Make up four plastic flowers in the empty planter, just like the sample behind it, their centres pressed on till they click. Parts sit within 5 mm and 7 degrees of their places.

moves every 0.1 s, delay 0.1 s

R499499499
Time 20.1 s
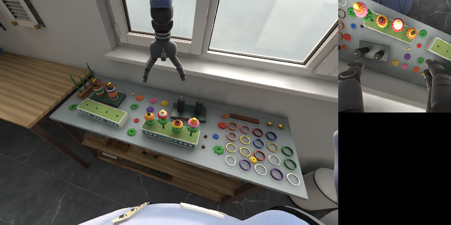C551 R494603390500600499400500504152t500408677i515590678m485590678e593490353 E501550

B500502499
B501508497
B502516495
B504525492
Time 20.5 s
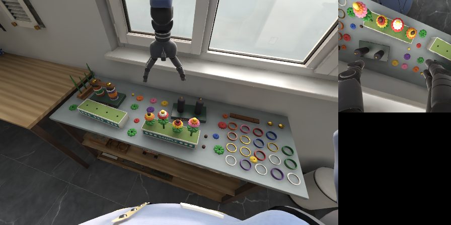C551 R494603390500600499400500504152t500408677i515590678m485590678e591490353 E501550

B505533489
B506541486
B507548484
B508554482
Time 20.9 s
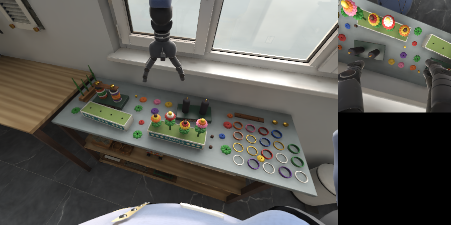C551 R494603390500600499400500504152t500408677i515590678m485590678e592490353 E501550

B509560480
B510564479
B511568478
B511570477
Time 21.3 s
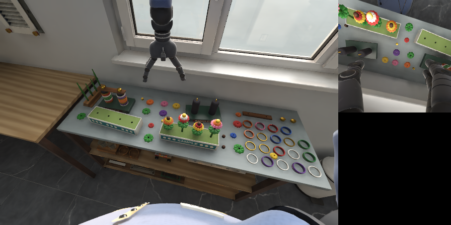C551 R494603390500600499400500504152t500408677i515590678m485590678e592491353 E501550

B511572476
B511573476
B511573476
B511573476
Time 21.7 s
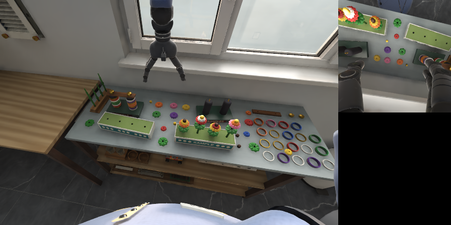C551 R494603390500600499400500504152t500408677i515590678m485590678e593491353 E501550

B511569477
B511566478
B510561480
B508557481
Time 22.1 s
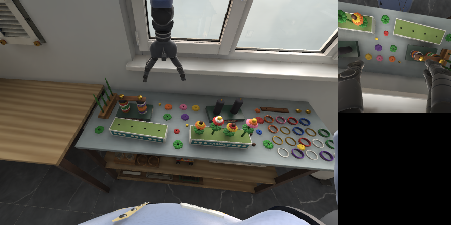C551 R495603390500600499400500504152t500408677i515590678m485590678e594491353 E501550

B507549484
B506543486
B505536488
B504529490
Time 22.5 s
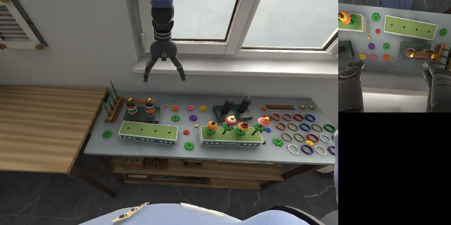C551 R495603390500600499400500504152t500408677i515590678m485590678e595490353 E501550

B503520493
B502512496
hold
hold
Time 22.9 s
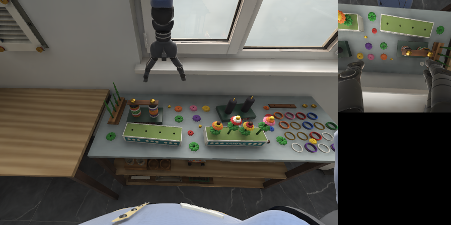C551 R495603390500600499400500504152t500408677i515590678m485590678e594490353 E501550

hold
hold
hold
hold
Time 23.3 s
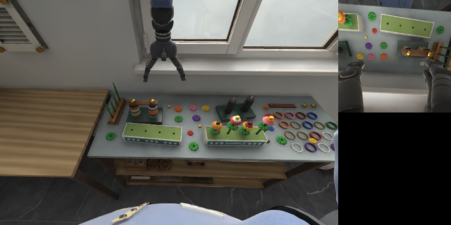C551 R494603390500600499400500504152t500408677i515590678m485590678e593490353 E501550

hold
hold
hold
hold
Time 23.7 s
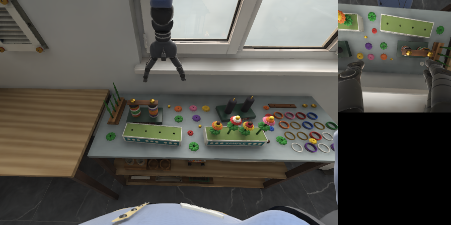C551 R494603390500600499400500504152t500408677i515590678m485590678e593490353 E501550

hold
Re500500503
R499500499
Re500498504
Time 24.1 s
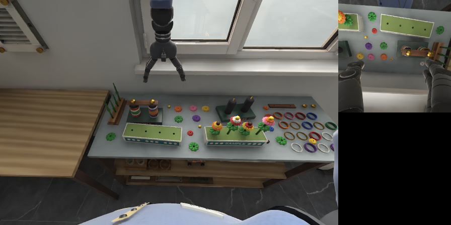C551 R494605390500600499400500504152t500408677i515590678m485590678e593492354 E501550

Re500497505
Re500494505
Re500496505
R499500499e500496505
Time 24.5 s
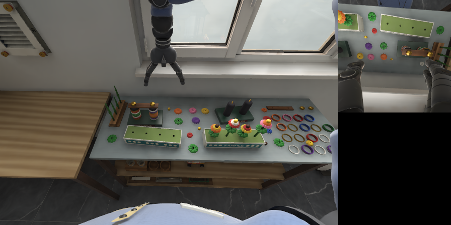C551 R494610390500600499400500504152t500408677i515590678m485590678e593495355 E501550

Re500495506
Re499494507
Re499494507
Re499494506
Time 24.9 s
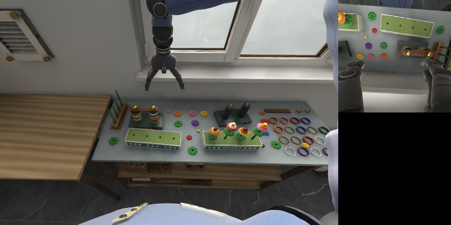C551 R494620389501600499400501504152t500408677i515590678m485590678e592500358 E501550

Re499494506
Re499494506
R499499499e499494506
Re499494506
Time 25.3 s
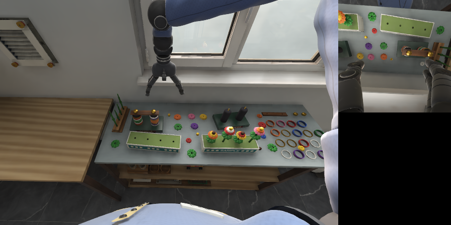C551 R494629389501600499400501504152t500408677i515590678m485590678e591506360 E501550

Re499493506
Re499493506
Re498493505
Re499494505
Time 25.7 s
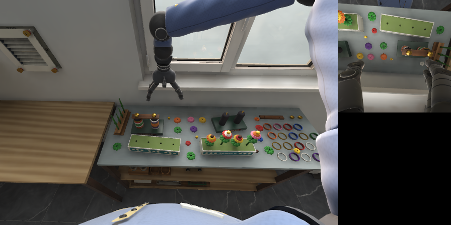C551 R494638389501600499400501504152t500408677i515590678m485590678e590511362 E501550

Re499495505
R498498499e499495504
Re499495503
Re499497503
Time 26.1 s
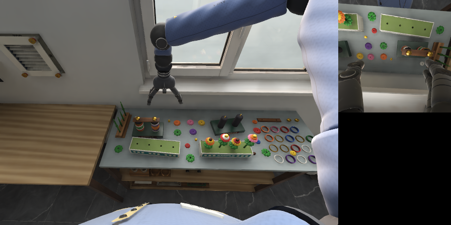C551 R494646389500600499400500504152t500408677i515590678m485590678e589516363 E501550

Re500497503
hold
R499498499e500499501
Re500499501
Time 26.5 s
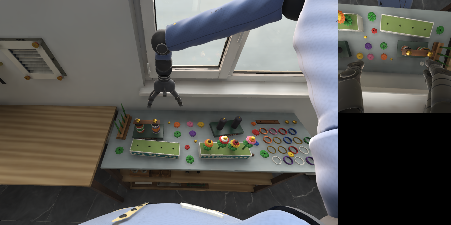C551 R494651389500600499400501504152t500408677i515590678m485590678e589519364 E501550

hold
R499498499
hold
hold
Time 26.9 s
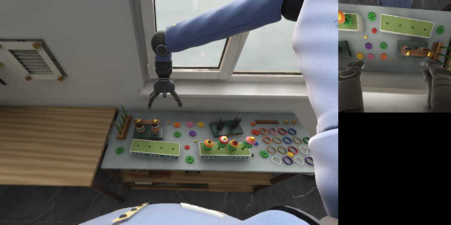C551 R494651389500600499400500504152t500408677i515590678m485590678e589520364 E501550

hold
E497501
E480506
E456512
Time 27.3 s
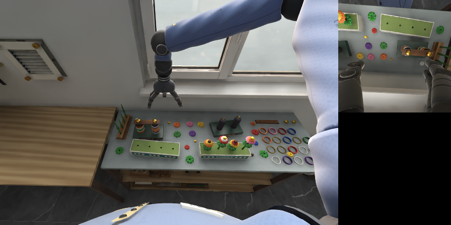C552 R491651389500600499400500502152t500408677i515590678m485590678e587520366 E500551

E437518
E438517
E457512
hold
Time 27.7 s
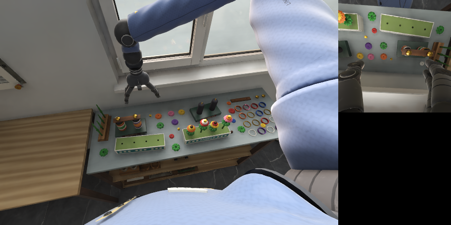C555 R454650384501600500402500478152t500408677i515590678m485590678e552518384 E487555

hold
hold
hold
hold
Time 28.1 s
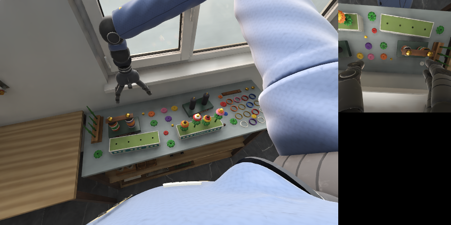C556 R450650383501600500403500476152t500408677i515590678m485590678e548518386 E485555

hold
hold
hold
hold
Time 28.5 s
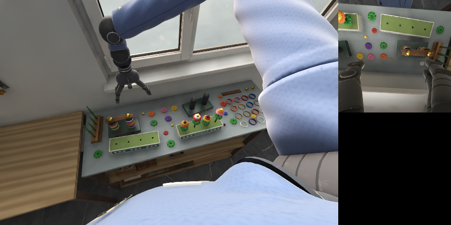C556 R450650383501600500403500475152t500408677i515590678m485590678e548518386 E485555

hold
hold
hold
hold
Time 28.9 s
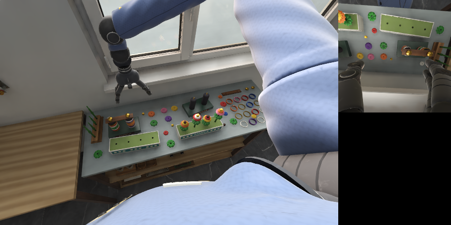C556 R450650383501600500403500475152t500408677i515590678m485590678e548518386 E485555

hold
hold
R495501496500496500500t500506500i500494500m500494500
R489503494500492500500t500512500i500488500m500488500
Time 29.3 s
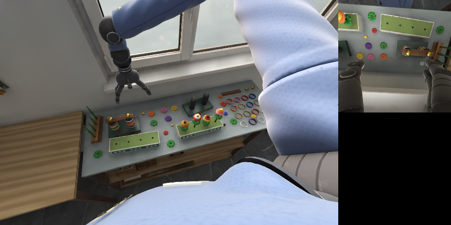C556 R449650383500600499404500474152t500410677i515589678m485589678e547518386 E485555

R483504492500487500500t500511500i500489500m500489500
R480505490500484500500t500509499i500490499m500490499
R478506488500482500500t500507499i500490499m500490499
R478507488501482500500t500506500i500489500m500489500e476501498
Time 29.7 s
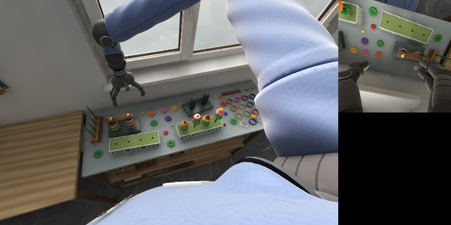C556 R442653379501600499411500454127t500423677i515573678m485573678e539519385 E485555

R478507489501482500500t500506500i500488500m500488500e474500497
R478507489500482500500t500507500i500488500m500488500e474500496
R478507489500481500500t500508500i500488500m500488500e476503496
R477506488500481501500t500508500i500488500m500488500e477504496
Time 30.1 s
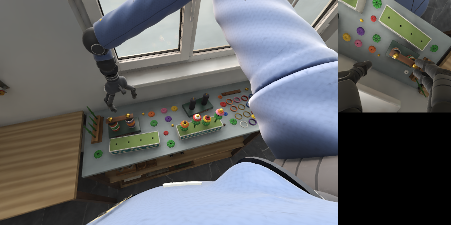C556 R433656376501600499427500432104t500432677i515559678m485559678e527519384 E485555

R478506488500482501500t500508500i500488500m500488500e476502495
R479507489500482500500t500509500i500488495m500488495e476503495
R478507489501481500500t500510500i500488490m500488490e474504494
R477507489501481500500t500510500i500487483m500487483e475504494
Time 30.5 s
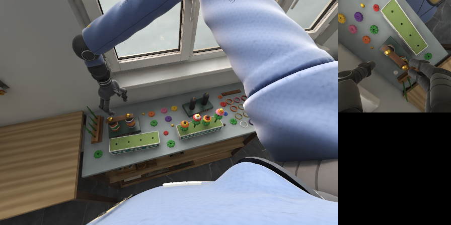C556 R424660372501600500448500414078t500442677i515543673m485543673e517520381 E485555

R477506488500482500500t500509500i500489487m500489487e475503493
R477507488500482500500t500512492i500490492m500490492e474503492
R478507489500482501500t500512488i500490498m500490498e476503492
R478507489500482501500t500512484i500494499m500494499
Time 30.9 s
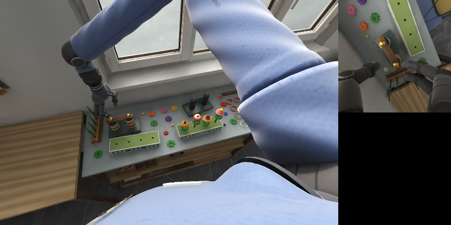C556 R414663367501600499473500404049t500458670i515529660m485529660e506520378 E485555

R478506489501482501500t500511489i500495500m500495500
R478507489501481500500t500509494i500496500m500496500
R477507488500481500500t500507498
R478507489500482500500t500506499
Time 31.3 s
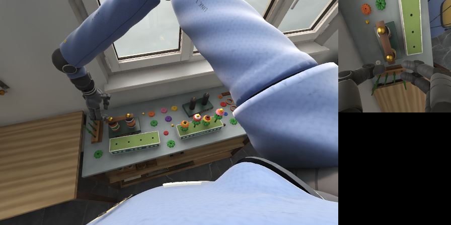C556 R405667363501600500500500400031t500470659i515523660m485523660e496521374 E485555

R478507489500482500500t500506500
R478507489500481501500t500504499
R478506489501482501500t500505498i500497498m500497498e480509491
R479506489501482501500t500500499i500499500m500499500e483517494
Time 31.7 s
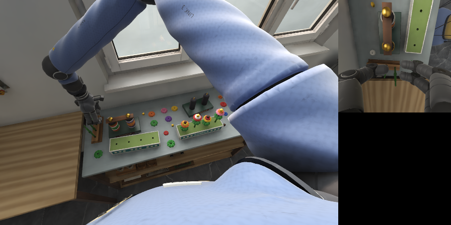C556 R396670360500600500526500404024t500476658i515522660m485522660e487523370 E485555

R478507488500482500500t500500501i500501500m500501500e484523495
R478507489500481500500e486525496
R479507490501481500500e486523495
R478507488500482501500e485524494
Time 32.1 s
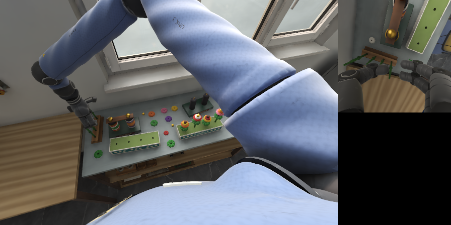C556 R387673356501600500552500414025t500476658i515523660m485523660e480531368 E485555

R478507489500482501500e483517491
R479507489501482500500e481516489
R480506490501483500500e483518490
R481506490500484500500e484515490
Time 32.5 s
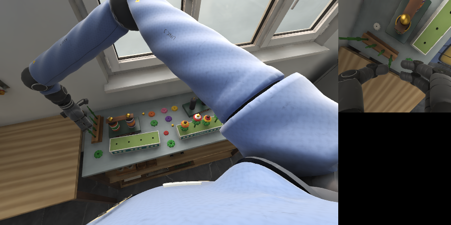C556 R378677351501600500572499431025t500476659i515523660m485523660e473538364 E485555

R485504493500487501500e487511491
R490502494501491501500e493509495
R496501496e498508499
R500499499500499500500
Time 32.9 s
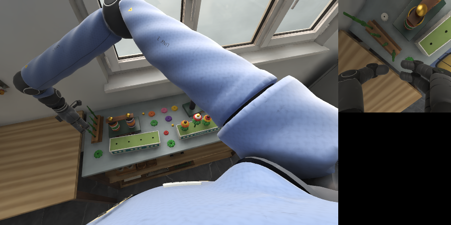C556 R373677349500600500581500441025t500476659i515523660m485523660e470541361 E485555

R501498500
hold
hold
hold
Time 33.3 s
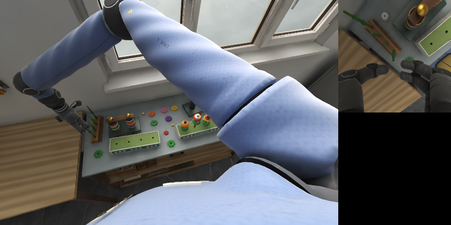C556 R373678349500600500581499441025t500476659i515523660m485523660e469541361 E485555

R501498499
R501497499
hold
hold
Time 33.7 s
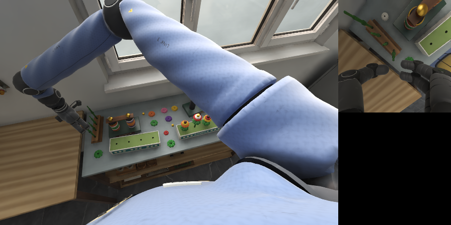C556 R373677349500600500581500441025t500476659i515523660m485523660e469541361 E485555

hold
hold
hold
hold
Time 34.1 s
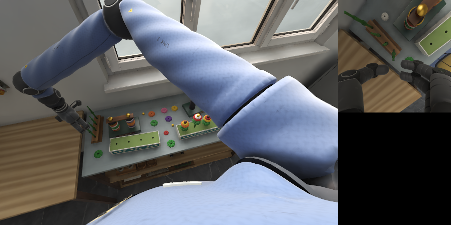C556 R373677349500600500581500441025t500476659i515523660m485523660e470541361 E485555

R502504505
R502510511
R502516511
R501519505
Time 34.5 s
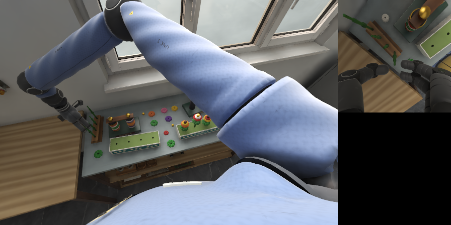C556 R374682353500600499581499441025t500476659i515523660m485523660e470544362 E485555

R501524501e501530501
R501529499e502539501
R501533499e501536498
R500530499
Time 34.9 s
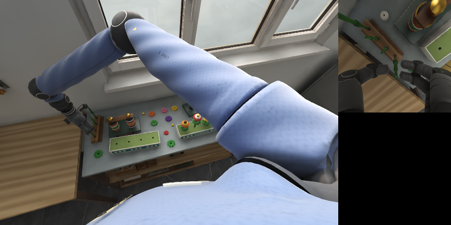C556 R374692353501600499581499441025t500476659i515523660m485523660e470554362 E485555

R500525499e498526496
R500518499e502528498
R501509499e504520500
R501502499
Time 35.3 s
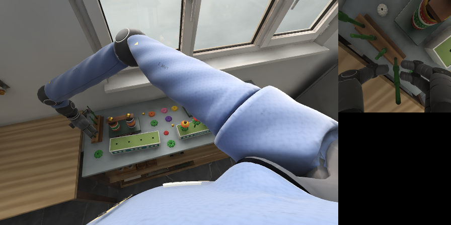C556 R374703353500600499581499441025t500476659i515523660m485523660e470566360 E485555

hold
hold
hold
hold
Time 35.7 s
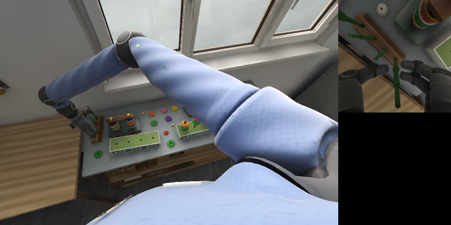C556 R374703353500600500581499441025t500476659i515523660m485523660e470566361 E485555

hold
R501499500t500505500i500495500m500495500
R501499501
Rt500505500
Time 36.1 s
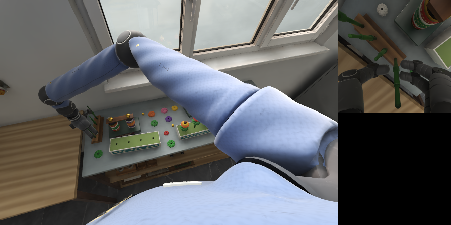C556 R374703354500600500581499441018t500479659i515520660m485520660e470566361 E485555

Rt500503500i500495500m500495500
R501498499t500503500i500495500m500495500
Rt500503500
Rt500504500i500495500m500495500
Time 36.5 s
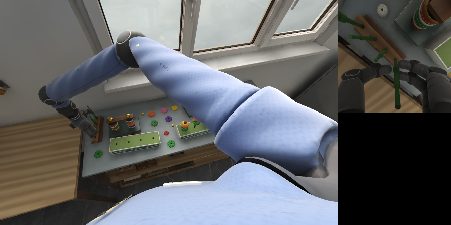C556 R374703354500600500581500441009t500483659i515514660m485514660e470566361 E485555

Rt500504500i500495500m500495500
Rt500501500i500495500m500499500
Rt500498500i500495500m500501500
Rt500501499i500500499m500498499
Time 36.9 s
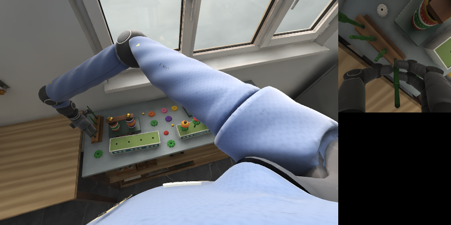C556 R374703354500600500581500441005t500484659i515510660m485513660e470566361 E485555

Rt500503498i500500499m500497499
R500498499i500501499
R500492499
R501485499
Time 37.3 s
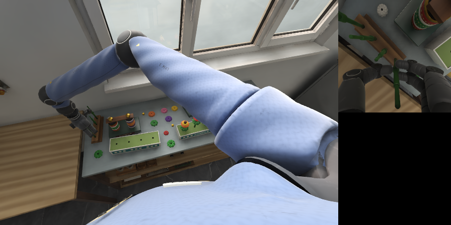C556 R374702354500600500581499441004t500485658i515510659m485512660e470566361 E485555

R501481499i500499500
R501480499
R504478499
R511476498
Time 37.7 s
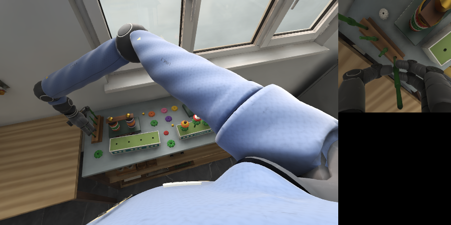C556 R375694354500600500581500441004t500485658i515510660m485512660e472560363 E485555

R525476497
R539478497m500497499
R549483496500502500500t500503499
R554488495500504500500i500498499
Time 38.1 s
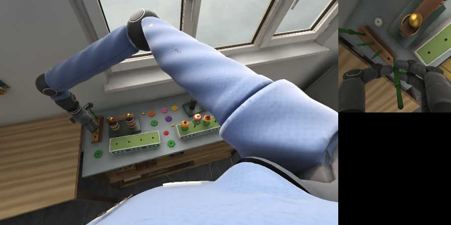C556 R389685352500600501580501441003t500485658i515510660m485512660e485554372 E485555

R555492495499506500500e545494524
R555495495499506499500
R555497494499506499500m500496498
R554497494499505499500
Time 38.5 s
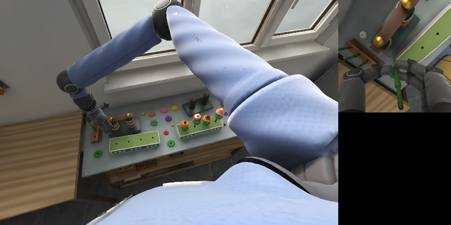C556 R411682350499600500575501434003t500485658i515510660m485512660e505551381 E485555

R555499495499505499500
R555500495500505499500e544498513
R555500495500504499500
R554499494499504499500
